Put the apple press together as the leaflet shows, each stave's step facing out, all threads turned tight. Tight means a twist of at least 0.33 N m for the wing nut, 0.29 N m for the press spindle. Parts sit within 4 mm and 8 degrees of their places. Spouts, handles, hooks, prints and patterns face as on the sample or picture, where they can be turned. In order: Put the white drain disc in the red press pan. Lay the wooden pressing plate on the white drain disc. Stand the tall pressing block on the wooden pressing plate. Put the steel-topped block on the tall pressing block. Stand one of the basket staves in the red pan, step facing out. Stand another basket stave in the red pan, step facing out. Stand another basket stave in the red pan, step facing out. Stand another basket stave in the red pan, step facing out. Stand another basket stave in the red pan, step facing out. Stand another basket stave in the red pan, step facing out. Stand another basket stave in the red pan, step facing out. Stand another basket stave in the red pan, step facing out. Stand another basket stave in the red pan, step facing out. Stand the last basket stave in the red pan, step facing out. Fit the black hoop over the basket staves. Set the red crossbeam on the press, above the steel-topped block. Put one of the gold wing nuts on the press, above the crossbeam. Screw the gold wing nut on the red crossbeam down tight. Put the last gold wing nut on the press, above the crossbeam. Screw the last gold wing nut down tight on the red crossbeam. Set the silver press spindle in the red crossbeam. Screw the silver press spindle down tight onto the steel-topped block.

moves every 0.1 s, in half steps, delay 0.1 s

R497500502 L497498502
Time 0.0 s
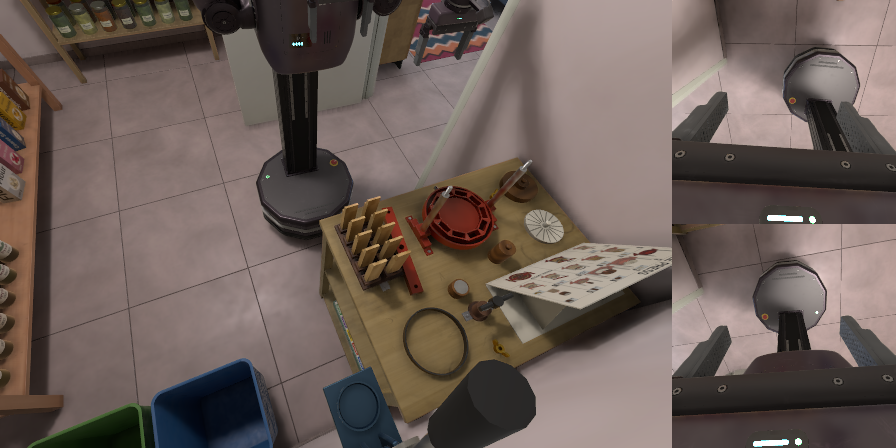C561 R508599427500600500405500470110e428533446 L574617439500600500405500470110e584547515

R497494502 L497492502
R497480502e503482501 L498480501e499480498
R497462502e502464499 L498464501e501464497
R497452502e503456501 L497452502e500454496
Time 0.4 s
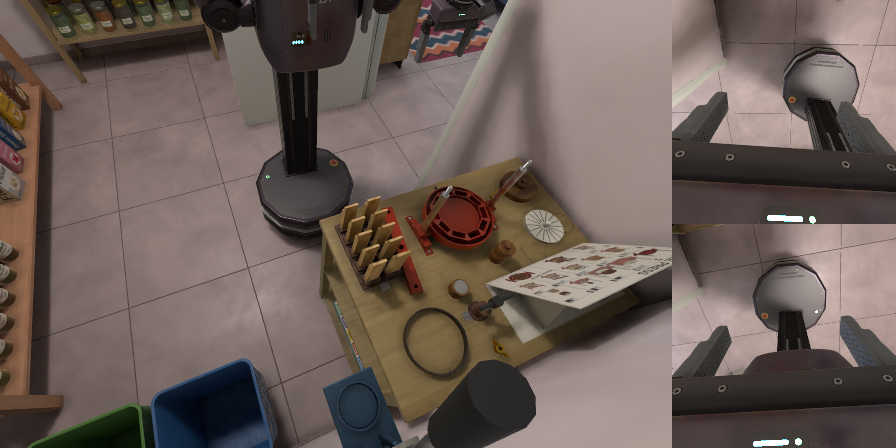C561 R508596427500600500405500470110e428532446 L574614439500600500405500470110e584546515

R497450502e503456505 L497448502e496454498
R498454501e503458505 L497452502e496456498
R498464501e502462496 L497464502e502462496
R496480500e500470486 L498480501e508472495
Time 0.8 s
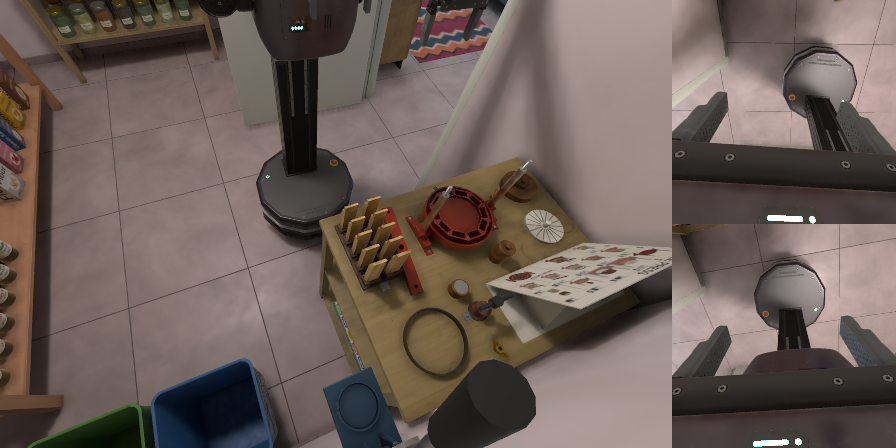C561 R508585427500600500405500470110e429522447 L574603439500600500405500470110e583536515

R496494500
hold
hold
hold
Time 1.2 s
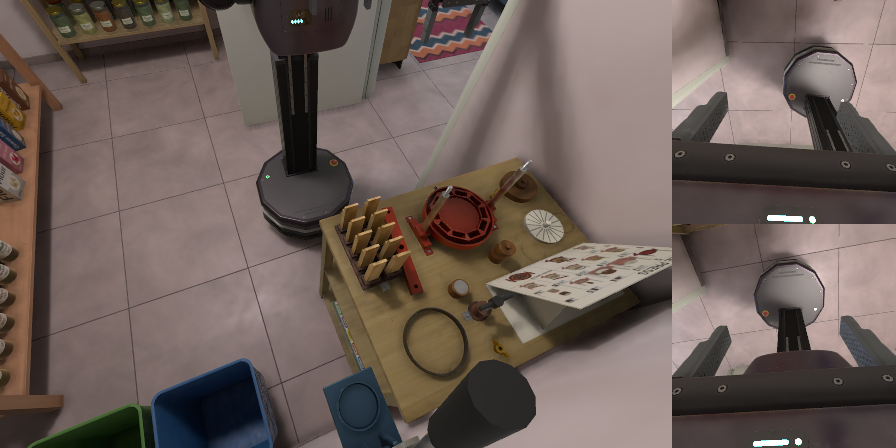C561 R508584427500600500405500470110e428518445 L574602439500600500405500470110e585532515

L495496503
hold
L500498500498498501500
L507498500497496502500
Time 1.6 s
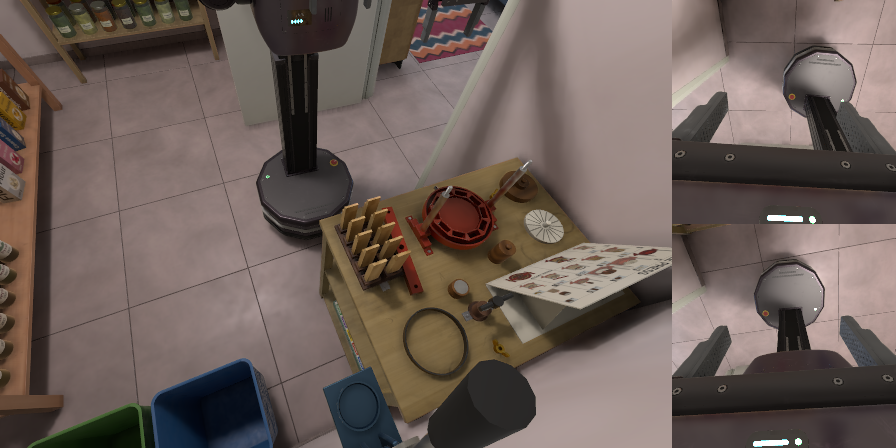C561 R508584427500600500405500470110e428518445 L574602439500600500405500469110e584532515

L513496501495494503500
L518496502493492504500e508510516
L524498504492490505500e510514522
L527500504491488508500e514522525
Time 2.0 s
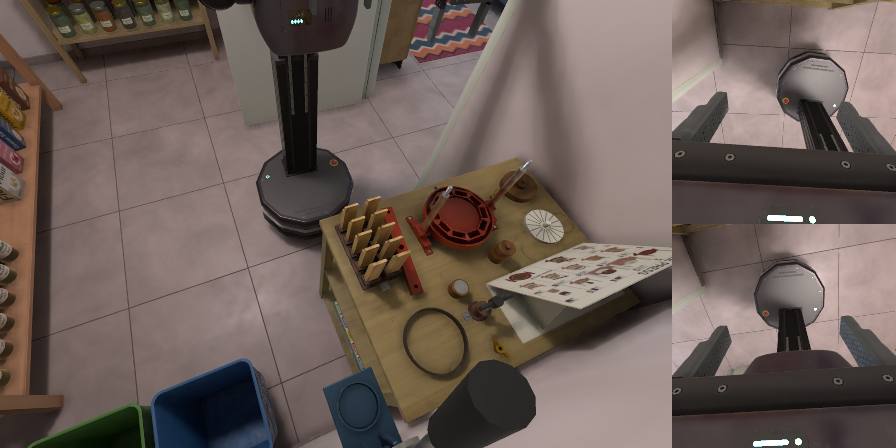C561 R508584427500600500405500470110e428518445 L578602439496600496407495465110e586534518

L531500504489486509500e517528527
R498498501 L534504504489486512500e521534529
L535508503487484513500e524538530
L538514504485484514500e525544531
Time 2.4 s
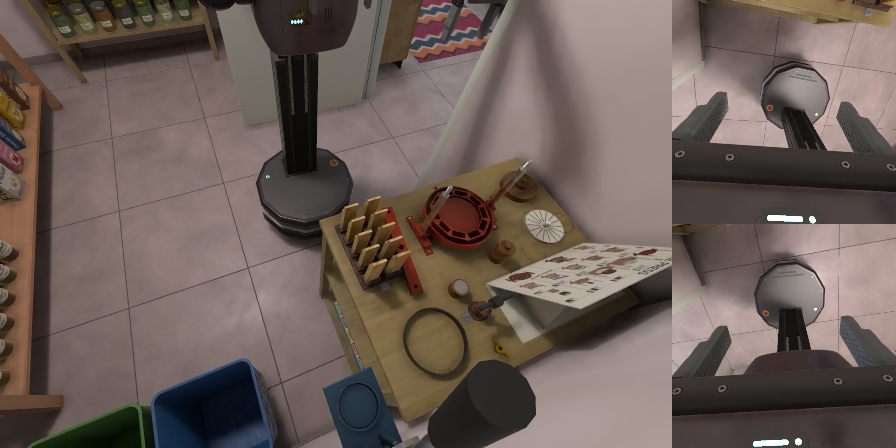C561 R508584427500600500405500470110e428518445 L586603440489598486412484456110e590541524

L537520502486484516500e526550529
L533526500488484518500e530556524
L529532498487486520500e529562519
L524540494488488522500e530566514
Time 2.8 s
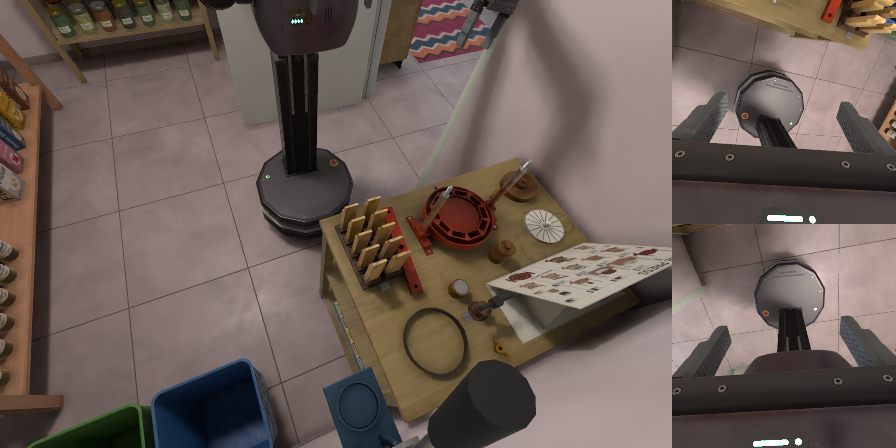C561 R508584427500600500405500470110e428518445 L594608440478594474421467448110e596552531

L518546488490490521500e532568505
L508552483491492520500e531570497
L499558477493494519500e531574489
L488562470496498519500e532572479
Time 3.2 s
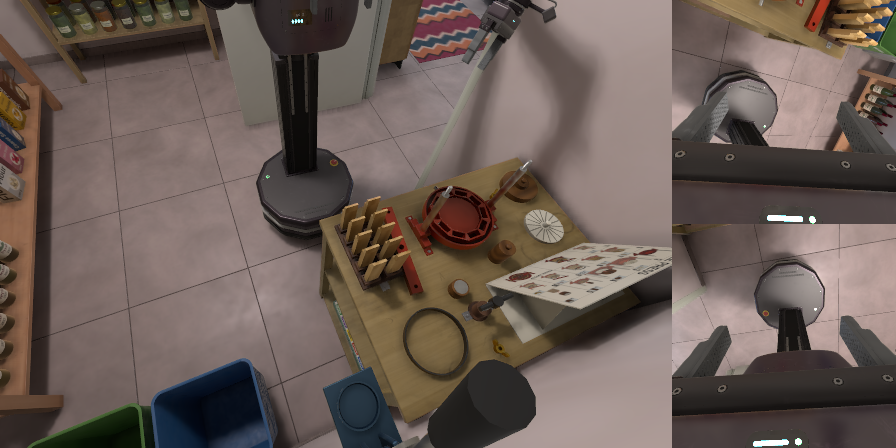C561 R508584427500600500405500470110e428518445 L598619436465587465432451446110e603567533

L479562464498502518500e531568468
L468564459498504516500e527564457
L459562455501506513500e527558449
L452560455502510511500e523550440
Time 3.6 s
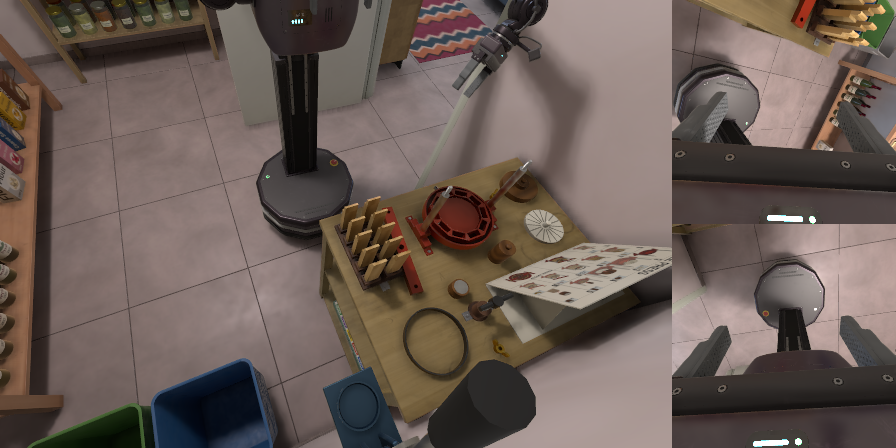C561 R508584427500600500405500470110e428518445 L593634428452581465438441448110e609582527

L447560456503514505500e521546436
Re505500497 L443556456504514502500e516534430
L444552458506516498500e511522426
L446548461507518493500e508510421
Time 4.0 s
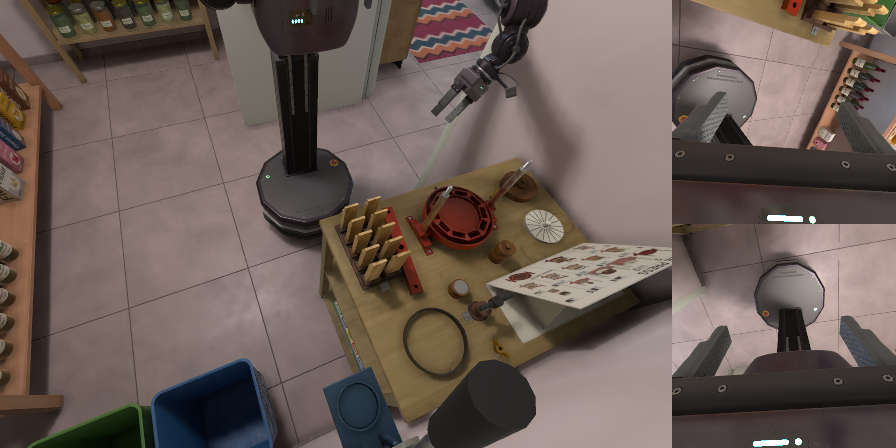C561 R508584427500600500405500470110e428518445 L582646417446579473436440452110e613592513

L450548468507518488500e507502422
L458542472507518486500e498492427
L466540477508518483500e496486424
Re502500503 L478534481507516478500e493480431
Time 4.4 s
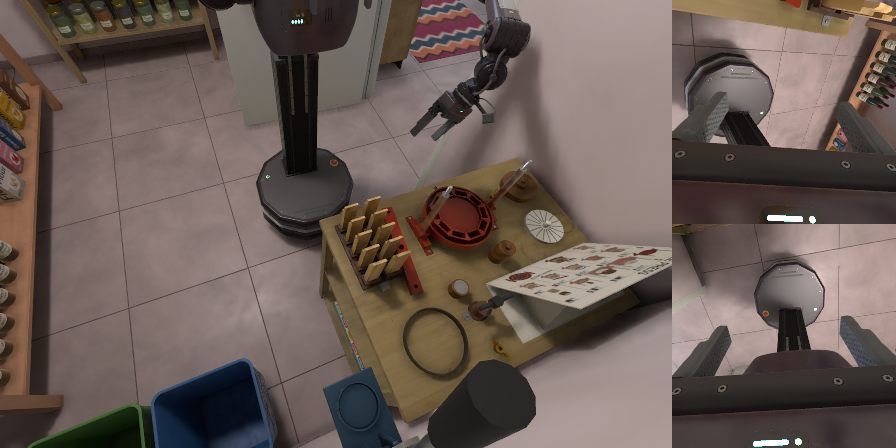C561 R508584427500600500405500470110e428518445 L572657410450585485425449459110e615593496

L487532484506514477500e490474437
L499526487505514475500e490470444
L508520487504512473500e484462446
L517516489504510473500e483462452
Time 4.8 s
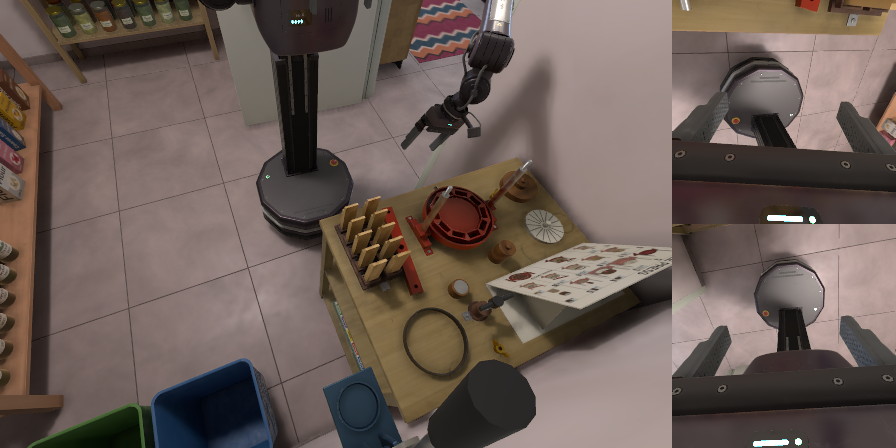C561 R508584427500600500405500470110e428518446 L571664406465593495412465466110e612587482

L522510490503510475500e483466459
L528508491503508475500e483470463
L529502493502506477500e482466469
L529498493501506480500e483468473
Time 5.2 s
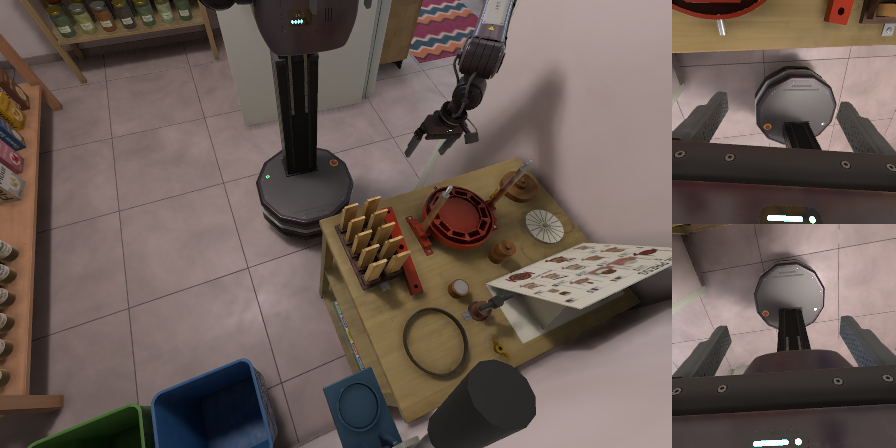C561 R508584427500600500405500470110e428518446 L577666403483599499405484472110e609579474

L527496494501504480500e485476477
L524494496501502483500e487480480
L519496497501502487500e489480486
L513496499499502491500
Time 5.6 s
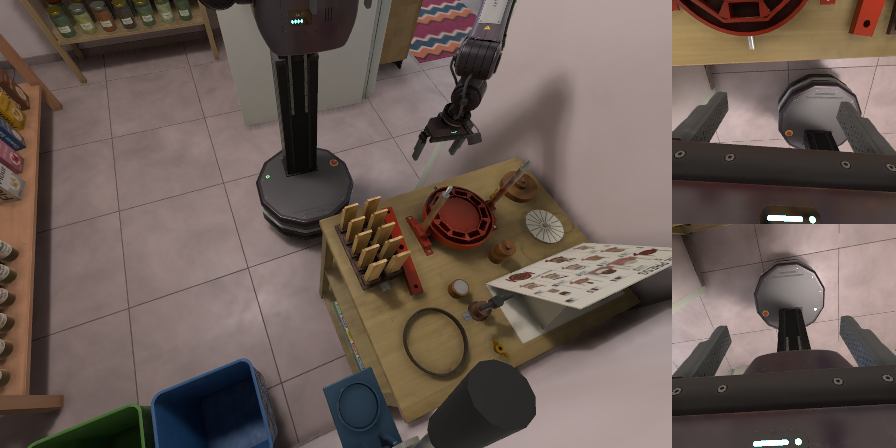C561 R508584427500600500405500470110e428518446 L583666402496600500403497474110e606573469

L506496498
L501496502501500497500
hold
hold
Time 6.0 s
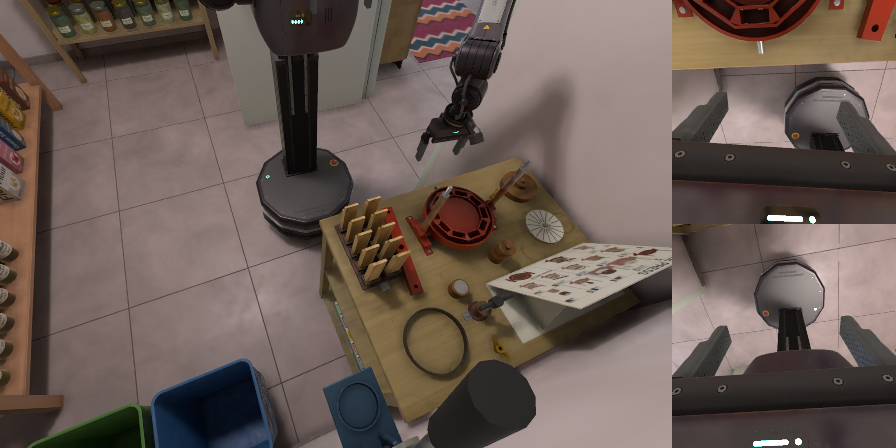C561 R508584427500600500405500470110e428518446 L585666402500600500403500475110e605571468

hold
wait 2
L495498503
hold
hold
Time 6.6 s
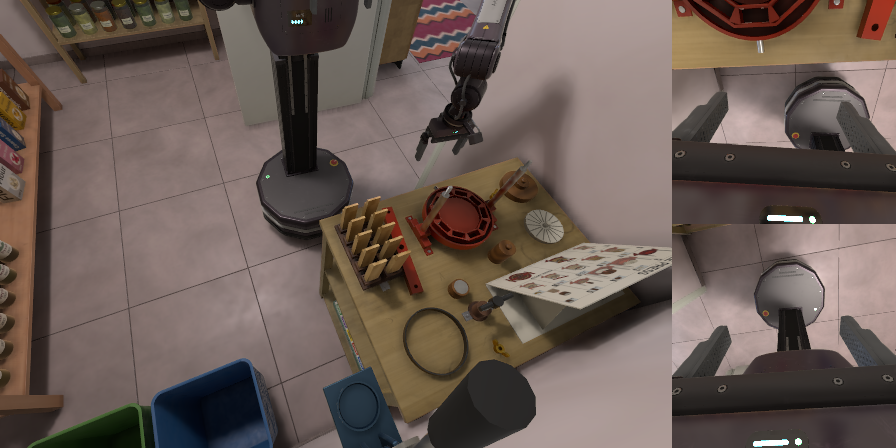C561 R508584427500600500405500470110e428518446 L584666402500600500403500475110e605571468

hold
B501500500
B506501501
B515502502
B524503504
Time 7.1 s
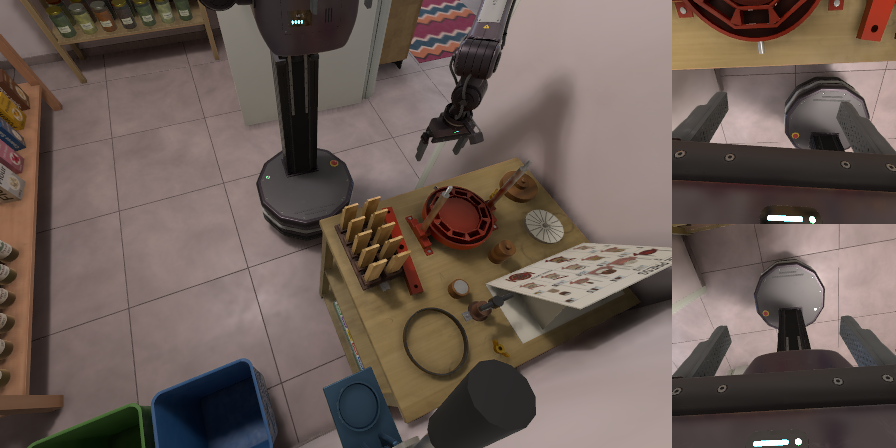C561 R508584427500600500405500470110e429518445 L585665401500600500403500475110e605571468

B531505505
B538506506
B543506506
B546506507
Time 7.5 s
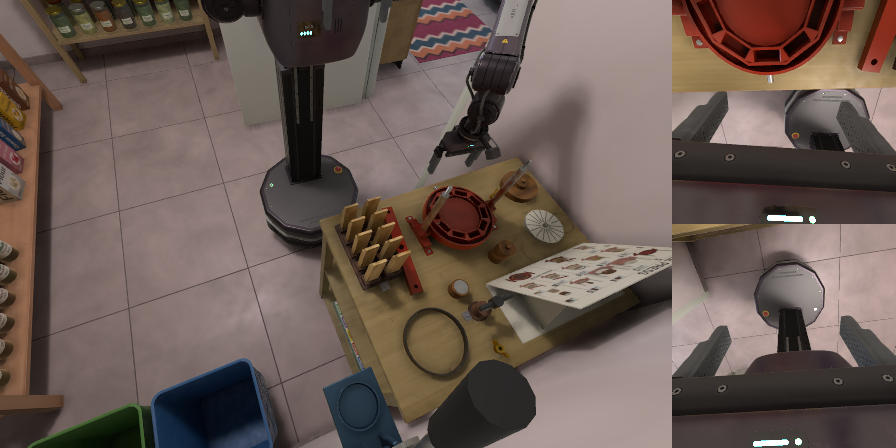C561 R517584412500600500405500468110e436518432 L594666388500600500404500473110e612572457

B548507507
B548507507
B547507507
B545507507
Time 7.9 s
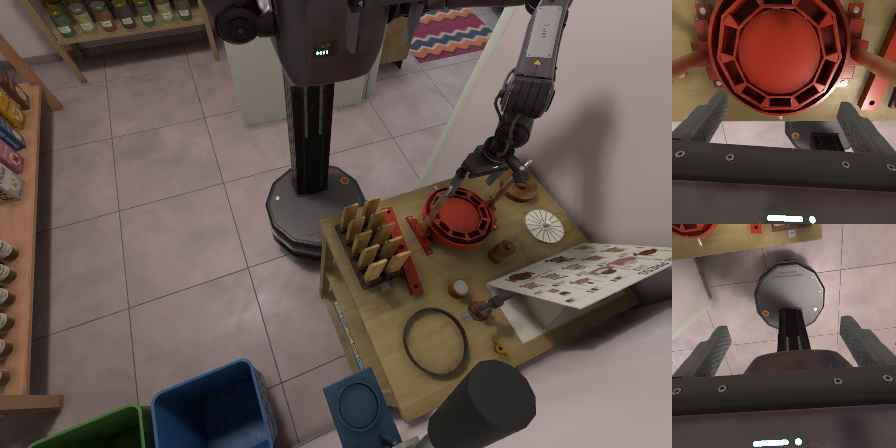C561 R528584394500600500406500466110e446518412 L605666372500600500404500471110e622571441

B541506506
B535505506
B528504505
B521503503
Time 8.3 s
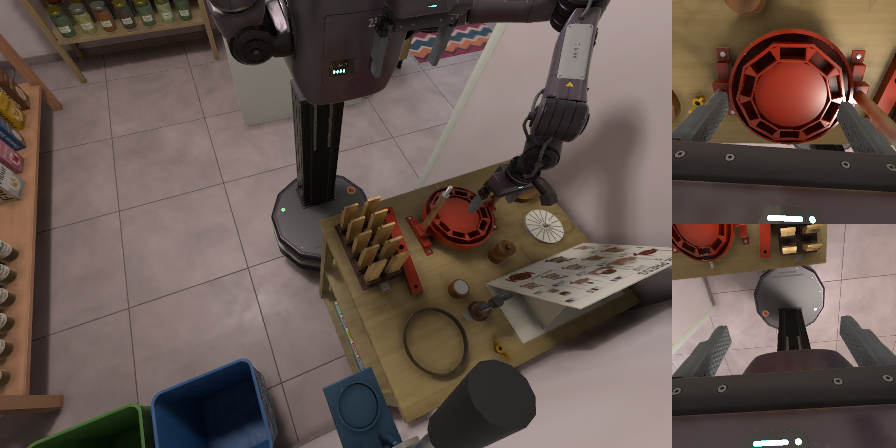C561 R538584379499600500407500464110e456518395 L616666358500600500405500469110e631571428

B513502501
hold
hold
L500498504500500500460 B500500500
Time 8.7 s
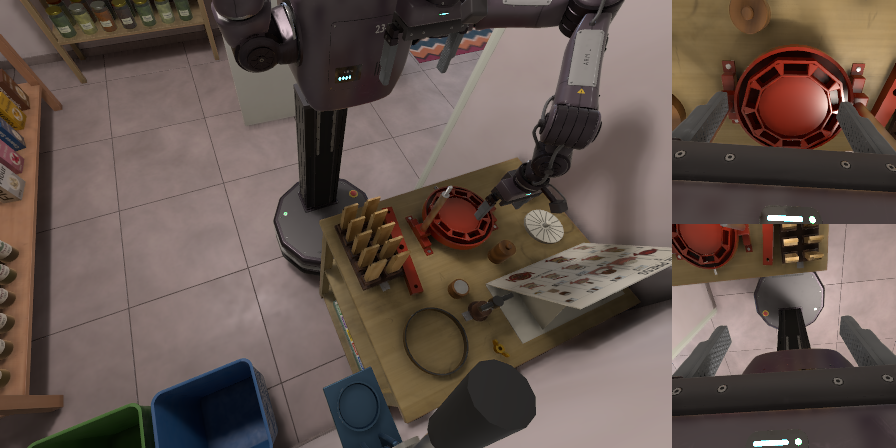C561 R540584375500600500407500464110e459518389 L618666355500600500405500469110e635571423

L516504506500500500460
L538514507500500500460
L564522514
L583522525499500498460
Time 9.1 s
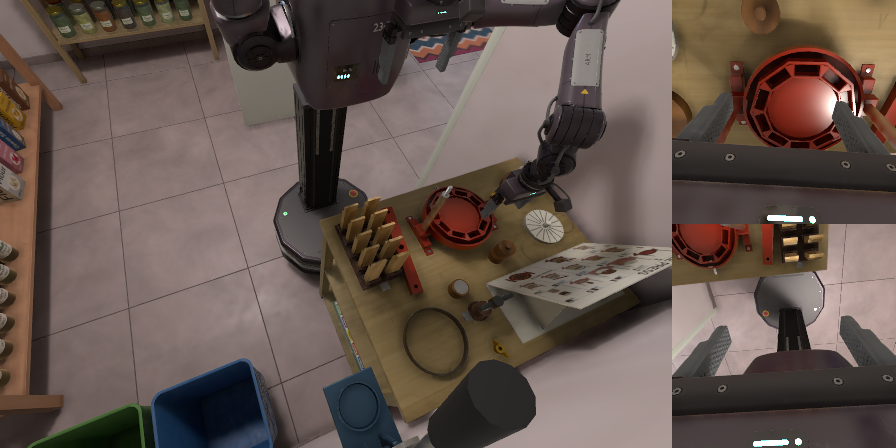C561 R540584376500600500407500464110e460518389 L624668356500600500405500469093e635572424

L593524530499500498460e511512524
L596526531500500500467e510520520
L597528525e510530515
L598534522
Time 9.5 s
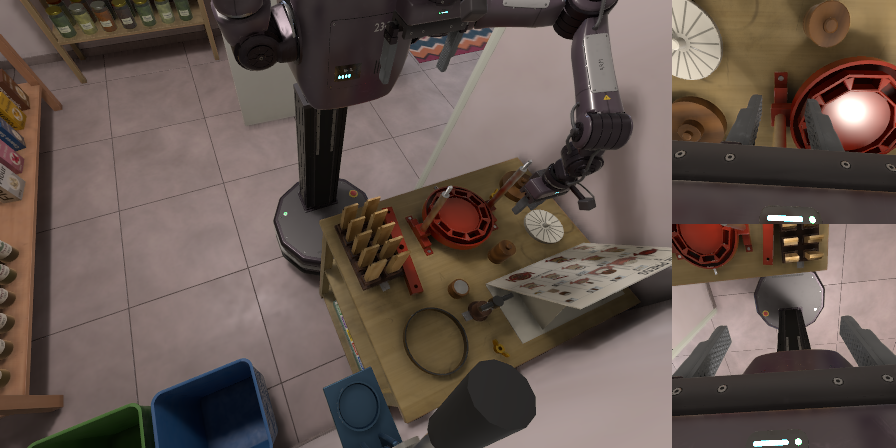C561 R540584376500600500407500464110e459518389 L646674362499600500405500469038e639576431

L597540518
L595544517499498498500e499536479
L592548514e495550470
L590550513e491552456
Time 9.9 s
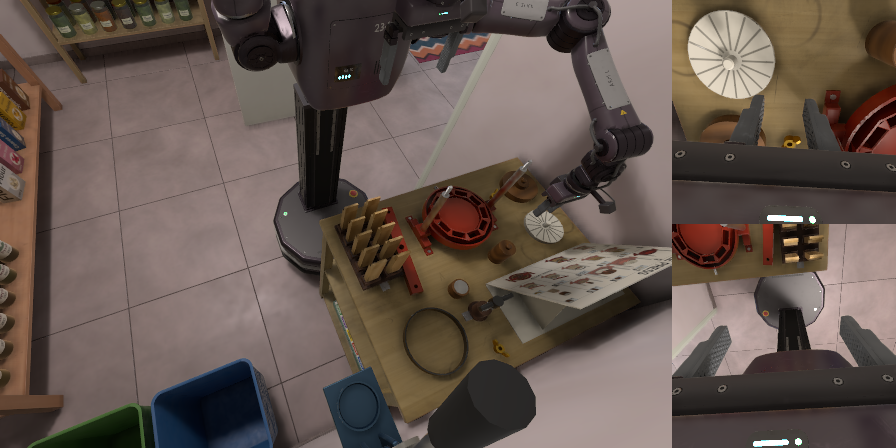C561 R540584375500600500407500464110e459518389 L668683366499600500405499468038e639583430

L578546509e482552447
L559542507e479554445
L534536504
L511528502
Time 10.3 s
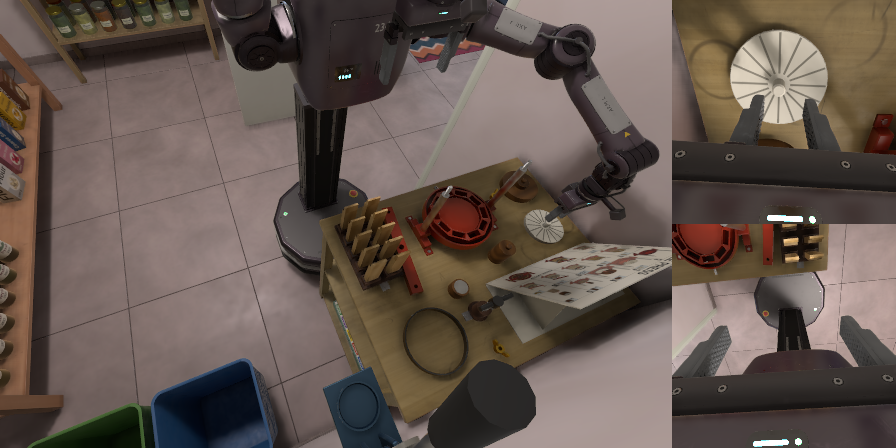C561 R540584376500600500407500464110e459518389 L683694368499600500405499468038e636594420

L499514503
hold
L497496502
hold
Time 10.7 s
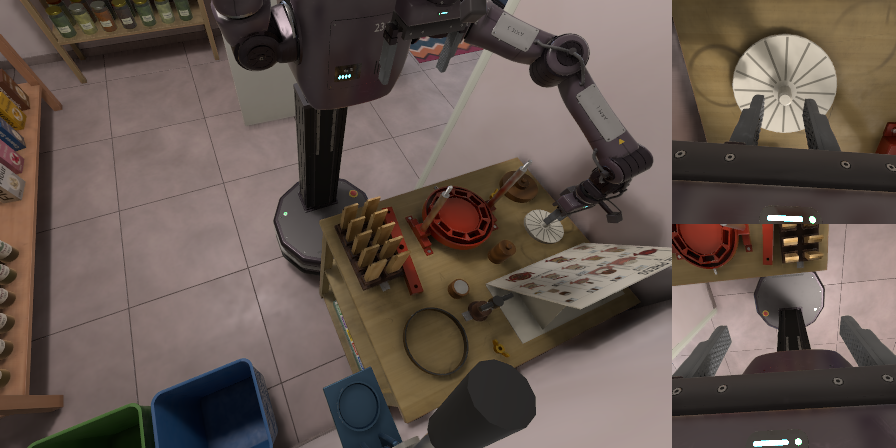C561 R540584376500600500407500464110e459518389 L684697368500600500405500468038e634598417

hold
hold
hold
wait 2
L494512502
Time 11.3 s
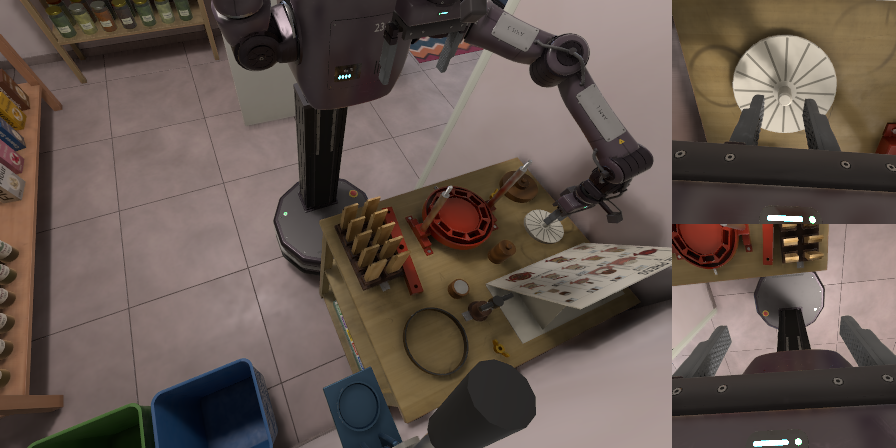C561 R540584376500600500407500464110e459518389 L684697368500600500405500468038e634598417

L492530503502500499500
L494534502
L497528502500500500462
L497516502
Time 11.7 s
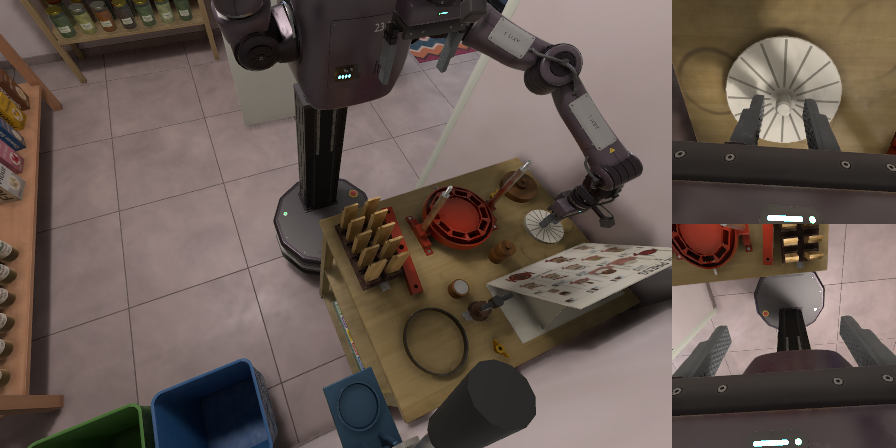C561 R540584376500600500407500464110e459518389 L684704368500600500405500468038e633602415

L495504503
L495498503
hold
hold
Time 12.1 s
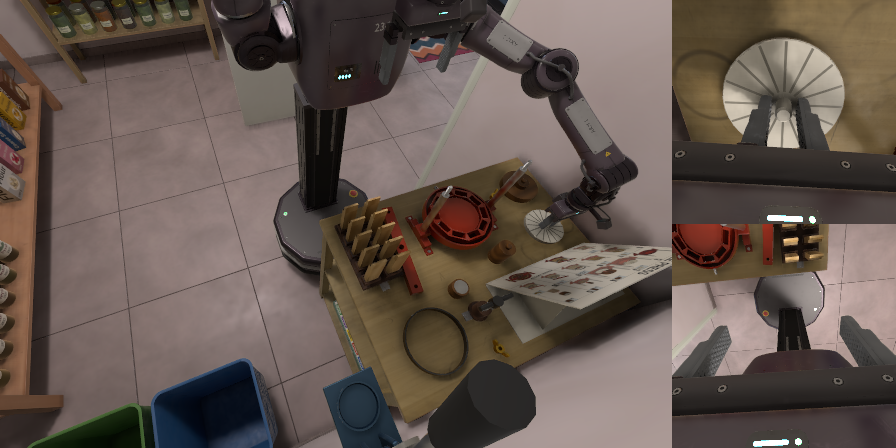C561 R540584376500600500407500464110e459518389 L684705368500600500405500468017e632604414

hold
hold
hold
L488476500
L478452500
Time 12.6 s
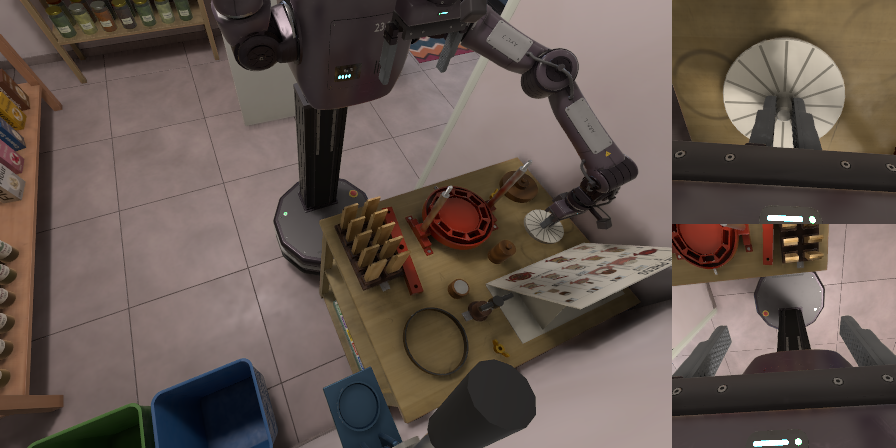C561 R540584376500600500407500464110e459518389 L684705368500600500405500469015e632604414

L455430496
L427418490
L411414484e518446543
L404422481500498500500
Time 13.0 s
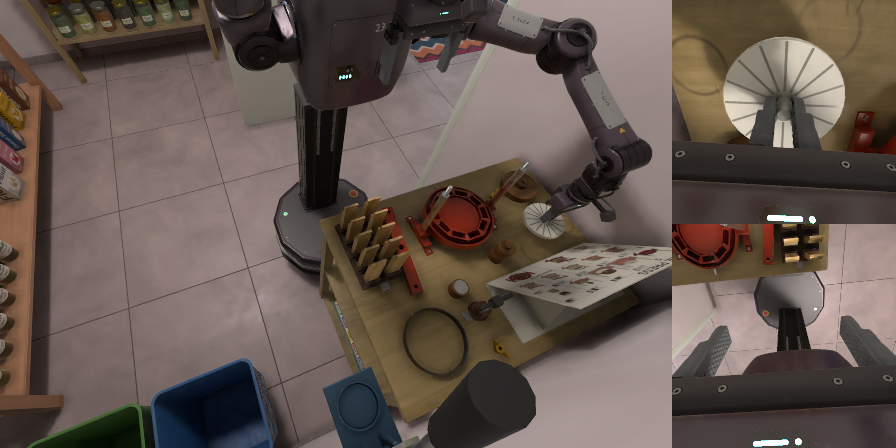C561 R540584376500600500407500464110e459518389 L673690366501600500405501468015e638593425

L399430480
L397436481
L394448480e497474495
L389464484e494472487
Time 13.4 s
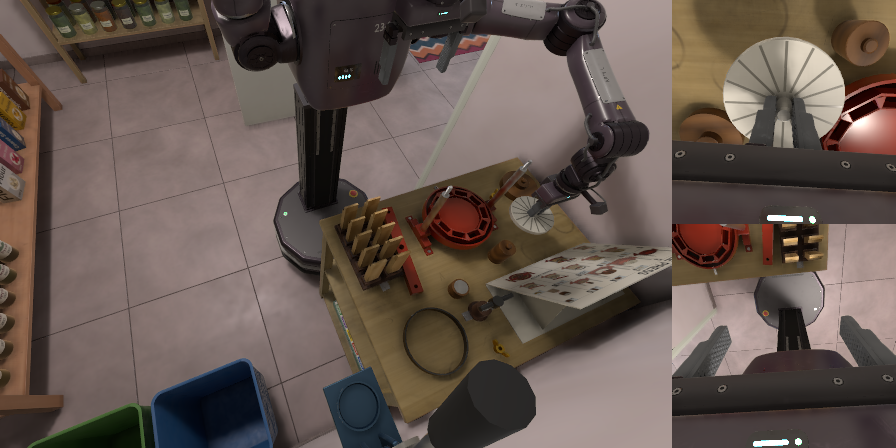C561 R540584375500600500407500464110e459518389 L654677362501600500405501468015e640586431

L385488496e495486489
L387510509e497504488
L388520525e501508497
L391524537
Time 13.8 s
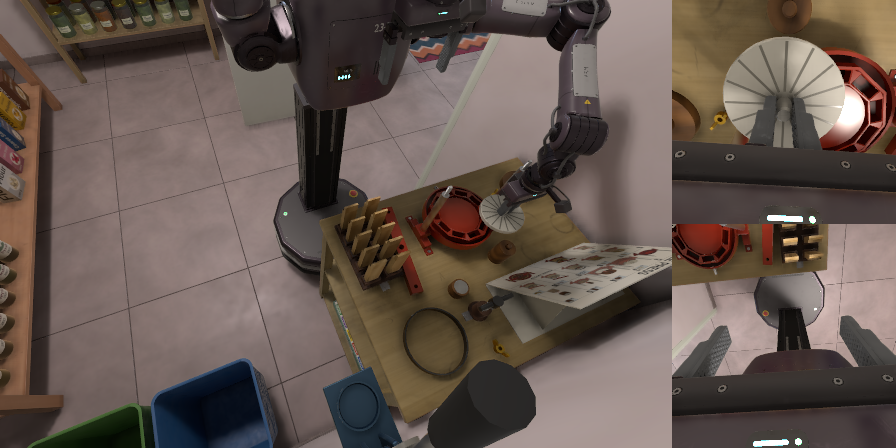C561 R540584376500600500407500464110e459518389 L627675361501600500405501467015e639583430

L403530542501498502500
L420534535
L452536522
L482532509
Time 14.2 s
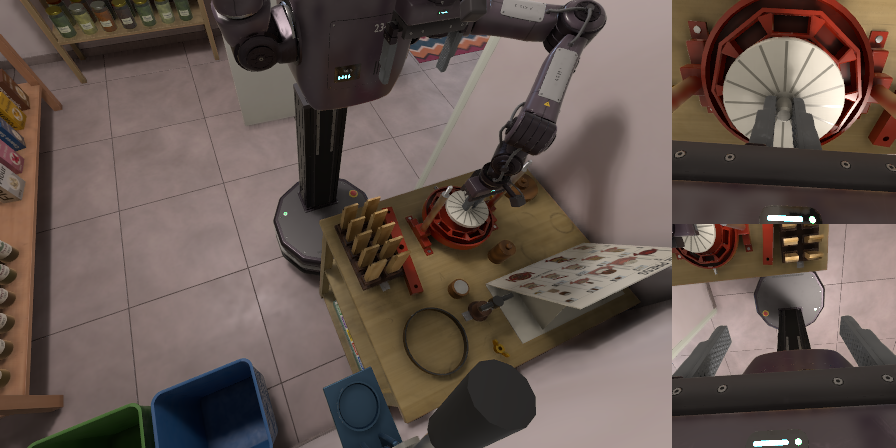C561 R540584376500600500407500464110e460518389 L608683369500600500406500467015e639586429

L497518502
hold
hold
hold
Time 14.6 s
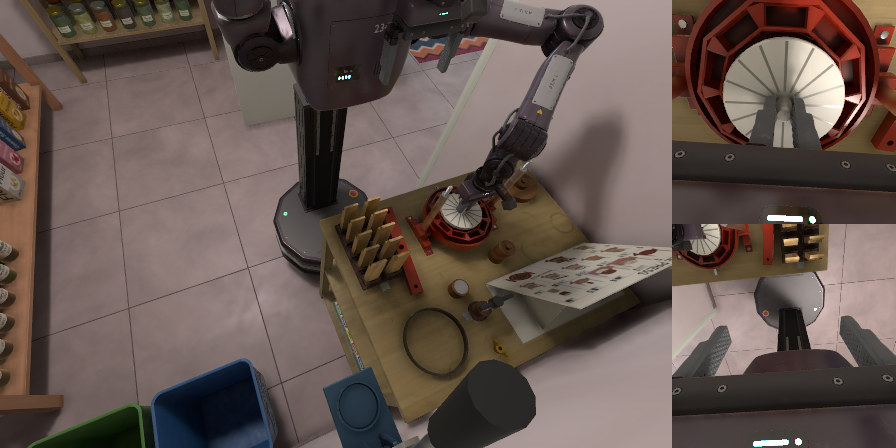C561 R540584375500600500407500464110e460518389 L607687369500600501406500467015e639588428

hold
L500500500
L502506499497500499500
L500508500
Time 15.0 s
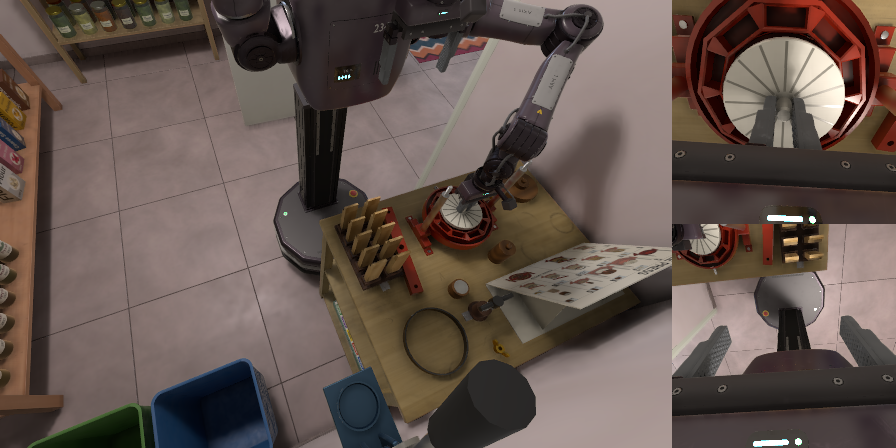C561 R540584376500600500407500464110e460518389 L607687369500600500406500467015e639588428

L498506501
L498506501
L497508502
L497508502
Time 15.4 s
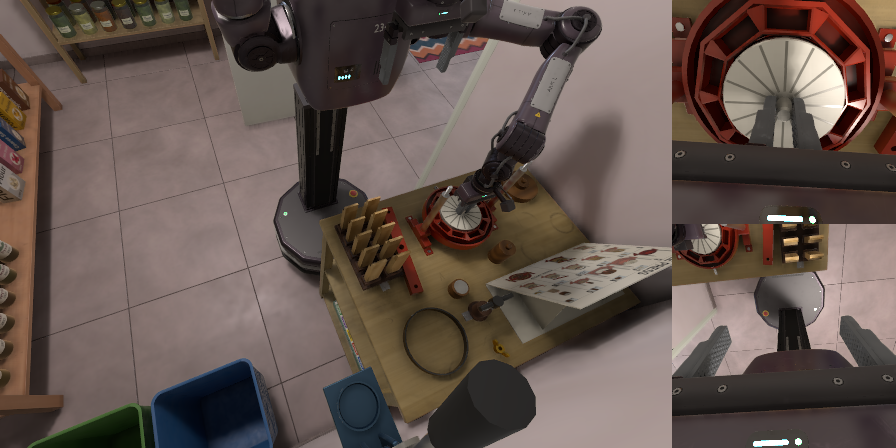C561 R540584376500600500407500464110e460518389 L607690369500600499406500467015e639589428

L498506501
hold
hold
hold
L498496501500500500500
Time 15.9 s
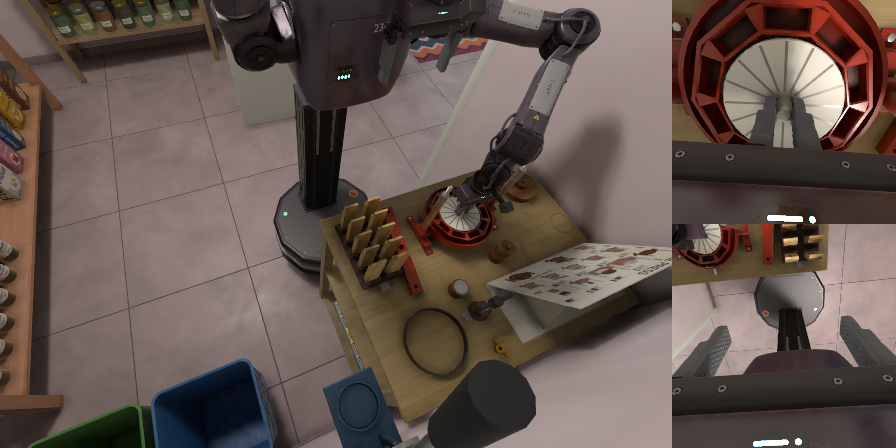C561 R540584376500600500407500464110e460518389 L607691369500600500406500467015e639590427

hold
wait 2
L498498501500500500521
hold
hold
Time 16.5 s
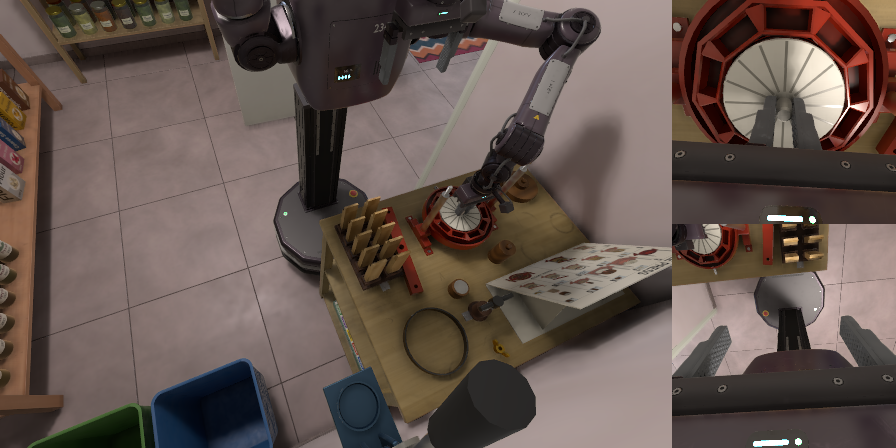C561 R540584376500600500407500464110e460518389 L607691369500600500406500467015e639590428

hold
hold
hold
L497496502
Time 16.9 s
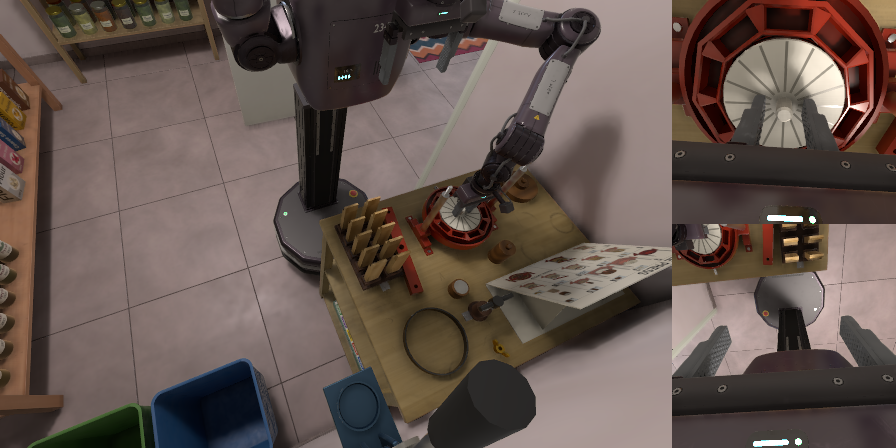C561 R540584376500600500407500464110e460518389 L608691369500600500406500467036e639590428

L497478502
L500458500500500500530
L521448496
L545446492
